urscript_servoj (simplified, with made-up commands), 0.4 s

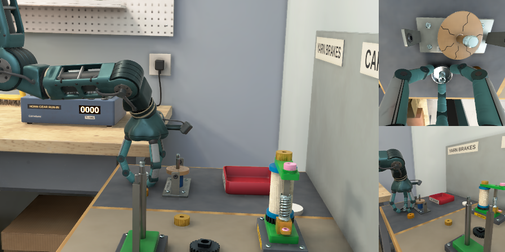R joints 33 5 90 37 -81 109, 413 -138 18, 0 0 -100, -80 -60 0, 39, tips 0 -27 152, 24 14 152, -24 14 152. Torso joints 811. Camera 105 -1197 365, 36 91 -20, 93 -36 3
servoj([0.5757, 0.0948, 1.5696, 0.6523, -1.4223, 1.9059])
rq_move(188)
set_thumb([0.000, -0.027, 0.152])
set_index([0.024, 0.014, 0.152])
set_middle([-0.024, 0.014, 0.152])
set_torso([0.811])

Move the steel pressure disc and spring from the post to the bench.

servoj([0.5751, 0.0949, 1.5515, 0.6541, -1.4040, 1.8982])
rq_move(213)
set_thumb([0.000, -0.024, 0.152])
set_index([0.021, 0.012, 0.151])
set_middle([-0.021, 0.012, 0.151])
